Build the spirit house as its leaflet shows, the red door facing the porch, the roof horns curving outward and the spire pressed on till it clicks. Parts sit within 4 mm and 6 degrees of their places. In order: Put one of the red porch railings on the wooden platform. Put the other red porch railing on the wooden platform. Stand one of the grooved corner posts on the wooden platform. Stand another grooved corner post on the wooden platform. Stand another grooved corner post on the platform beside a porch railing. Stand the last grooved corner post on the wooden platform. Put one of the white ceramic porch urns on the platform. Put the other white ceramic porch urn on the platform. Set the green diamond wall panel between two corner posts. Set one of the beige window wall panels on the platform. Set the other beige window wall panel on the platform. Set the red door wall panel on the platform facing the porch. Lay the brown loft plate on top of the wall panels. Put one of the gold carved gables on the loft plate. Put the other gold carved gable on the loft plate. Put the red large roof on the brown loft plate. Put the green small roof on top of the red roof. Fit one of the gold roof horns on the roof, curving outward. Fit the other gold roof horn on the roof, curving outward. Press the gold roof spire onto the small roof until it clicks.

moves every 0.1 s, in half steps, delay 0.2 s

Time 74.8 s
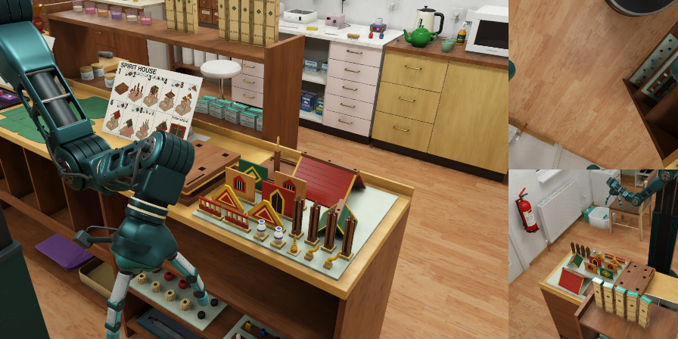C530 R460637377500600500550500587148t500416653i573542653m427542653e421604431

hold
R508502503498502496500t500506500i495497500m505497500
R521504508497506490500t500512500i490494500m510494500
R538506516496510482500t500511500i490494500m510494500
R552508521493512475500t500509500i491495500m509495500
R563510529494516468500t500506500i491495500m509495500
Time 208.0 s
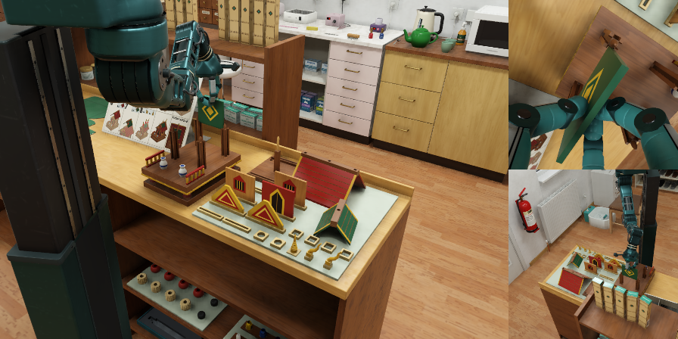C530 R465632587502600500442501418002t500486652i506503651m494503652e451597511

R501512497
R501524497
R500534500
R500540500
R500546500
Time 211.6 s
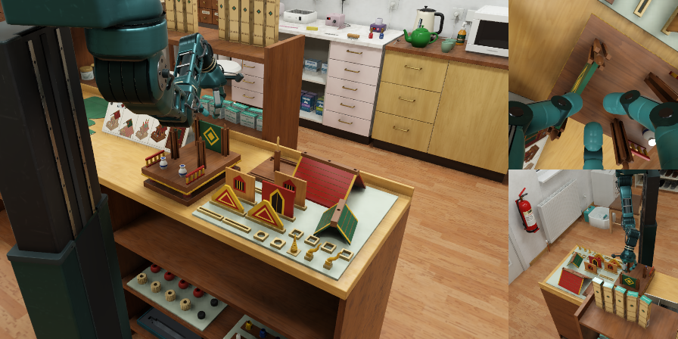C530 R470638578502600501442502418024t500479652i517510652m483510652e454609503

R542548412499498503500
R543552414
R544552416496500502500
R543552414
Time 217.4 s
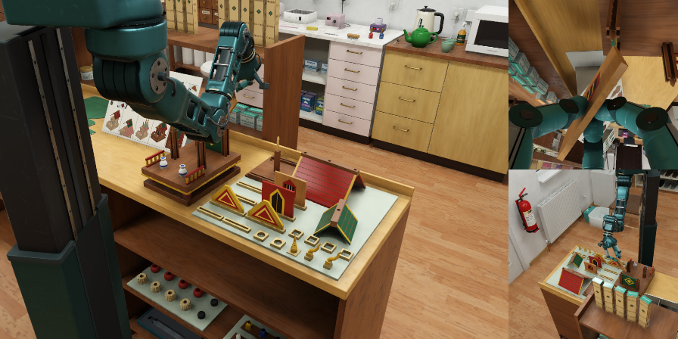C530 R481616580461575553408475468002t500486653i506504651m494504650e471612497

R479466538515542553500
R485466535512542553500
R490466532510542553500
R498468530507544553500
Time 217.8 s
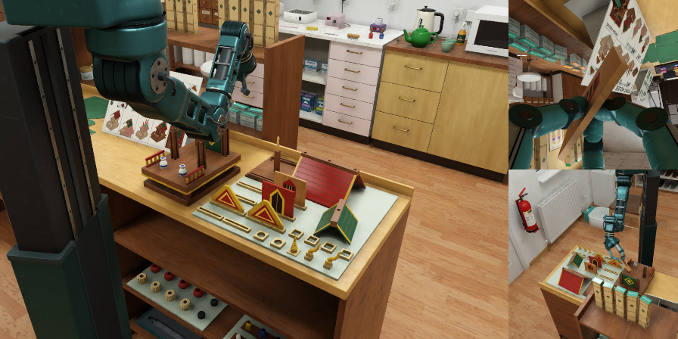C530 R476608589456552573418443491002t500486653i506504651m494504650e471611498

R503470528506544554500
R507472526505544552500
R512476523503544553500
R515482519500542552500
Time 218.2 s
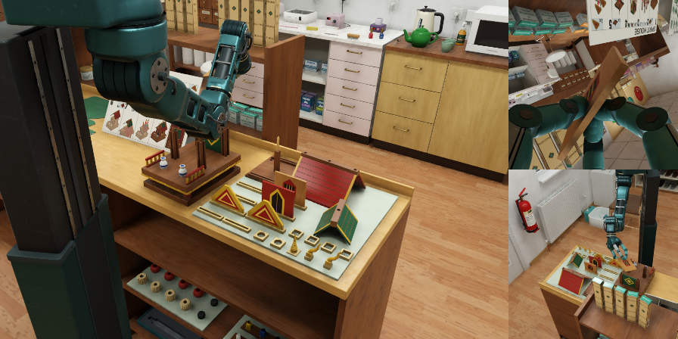C530 R477601596466532588447416510002t500486653i506504651m494504650e471610499

R517488516498544551500
R520494512496544552500
R523498508496544552500
R525502505493546551500
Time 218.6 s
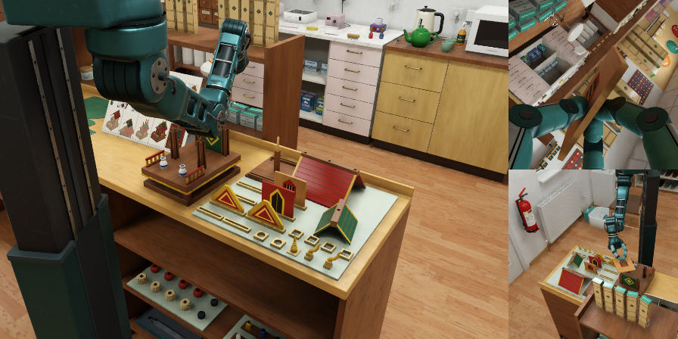C530 R481598600486524596489403522002t500486653i506504651m494504650e471609500

R523506501490546550500
R519512497488544549500
R519518492488544549500
R516522487485546549500
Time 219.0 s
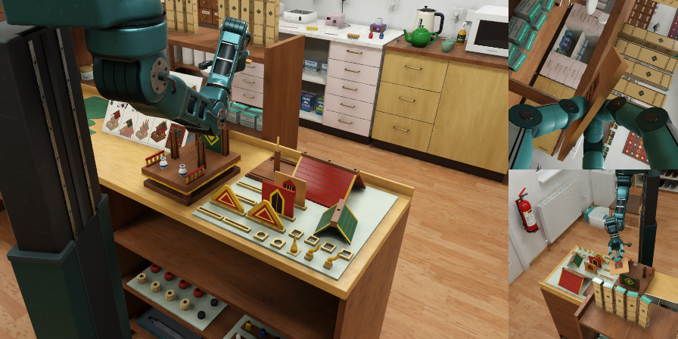C530 R487600600509529595533409525002t500486653i506504651m494504650e471608501

R514526484483546550500
R508530480482544548500
R505532475480544547500
R498532471477546546500
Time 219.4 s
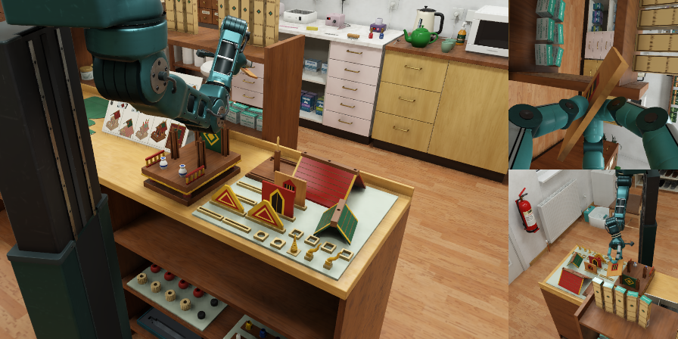C530 R490606596527547584570431516002t500486653i506504651m494504650e470607501

R495532469476546544500t500514493i490493493m509494494
R489532465474544545500
R482532462473544544500
R478530458470544543500i490493493m509494494
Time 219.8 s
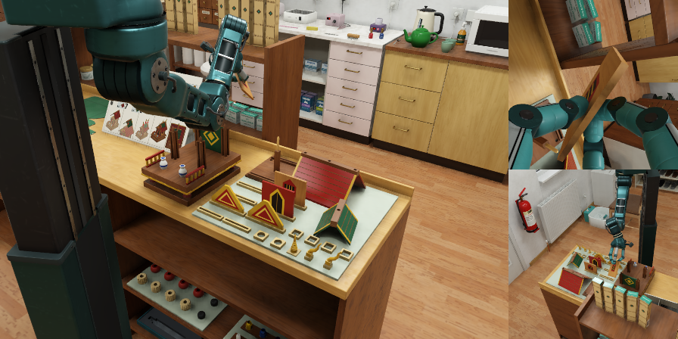C530 R489614589532570564592460498002t500486653i506504651m494504650e470606502

R471528454469544544500i490493493m509494494
R467522454468544542500i490493493m509494494
R462518454467542540500i490493493m509494494
R462512457469538535500i490493493m509494494
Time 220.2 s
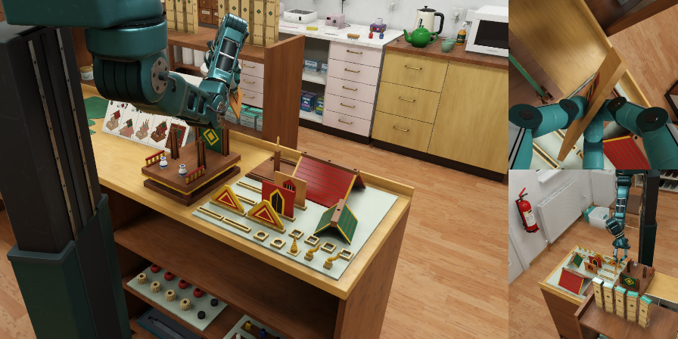C530 R482620579522591536595487473002t500486653i506504651m494504650e470605503

R466508461471532531500i490493493m509494494
R470504468476526526500i490493493m509494494
R474500473479522520500i490492493m509494494
R479502477483518516500i490492493m509494494
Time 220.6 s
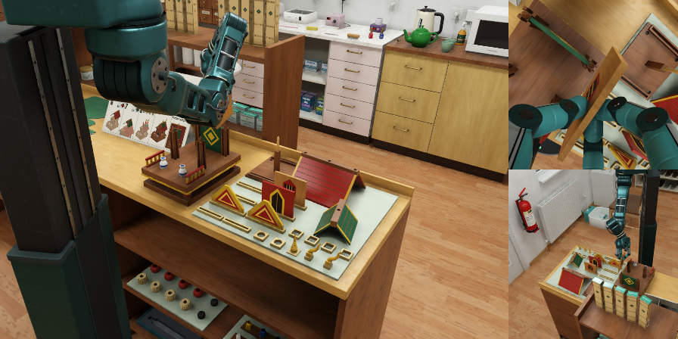C530 R474622570506599512587501451002t500486653i506504651m494504650e470604504

R483504484488514511500i490492493m509494494
R491512491492508506500i490492493m509494494
R495516496i490492493m509494494
R499512498i490492493m509493494
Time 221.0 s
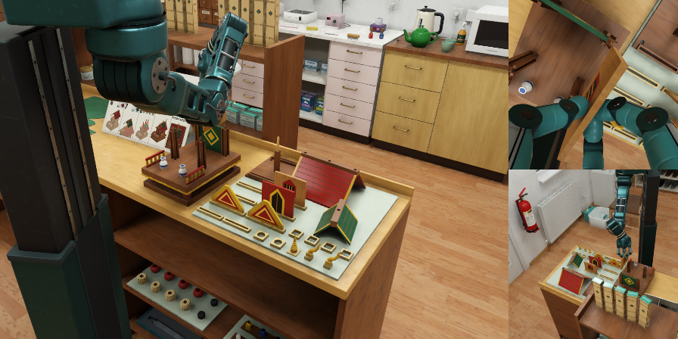C530 R470624566497600502581503442002t500486653i506504651m494504650e470604503

R500504500500500500500i490492493m509493494
Ri490492493m509493494
Ri490492493m509493494
Ri490492493m509493494
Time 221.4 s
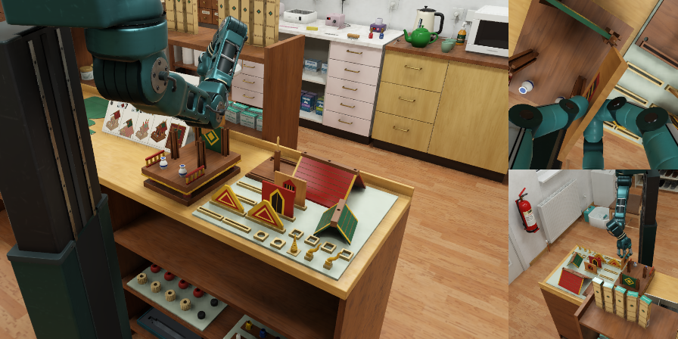C530 R470625566497600501581503442002t500486653i506504651m494504650e470605503

R502500499504500503500i490492493m509493494
R501500497507500505500i490492493m509493494
R501502497506500503500i490492493m509493494
Ri490492493m509493494
Ri490492493m509493494
R500502500i490492493m509493494
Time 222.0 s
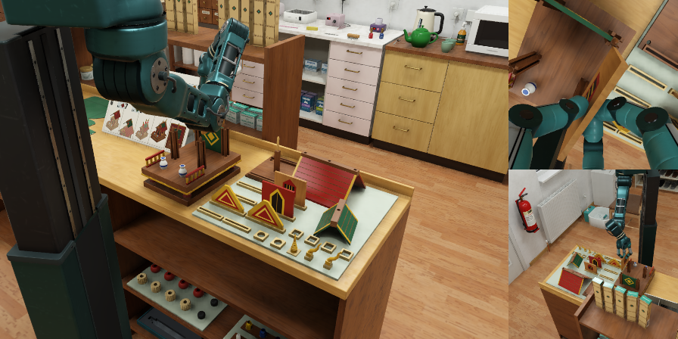C530 R470626566495600505581507442002t500486653i506504651m494504650e470607501

R500506500i490492493m509493494
R500510500i490492493m509493494
R499510498i490492493m509493494
R499510498i490492493m509493494
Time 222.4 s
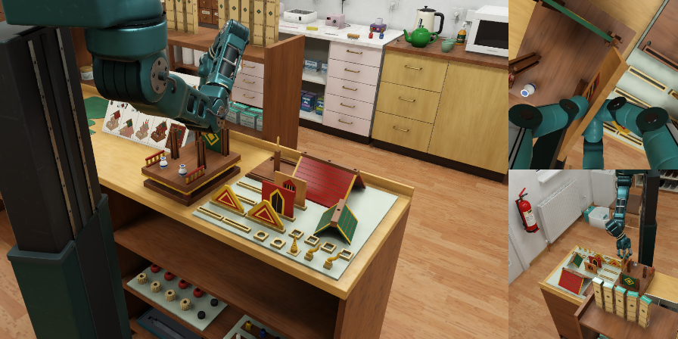C530 R470627566495600505581507442002t500486653i506504651m494504650e470607501

R500510500i490492493m509493494
R500512500i490492493m509493494
R500512500i490492493m509493494
R500510500i490492493m509493494
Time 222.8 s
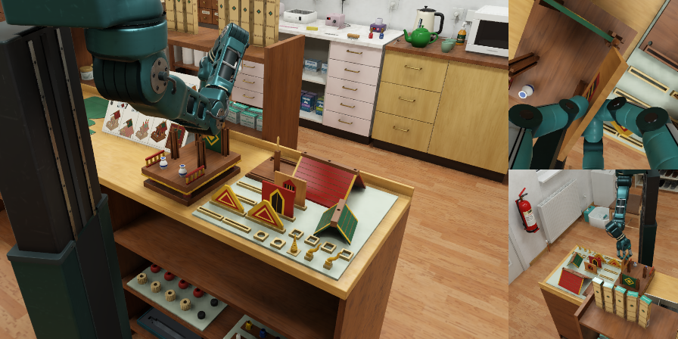C530 R470629566495600505581507442002t500486653i506504651m494504650e470609500

R500510500i490492493m509493494
R499510498i490492493m509493494
R499506498i490492493m508493494
Ri490492493m508493494
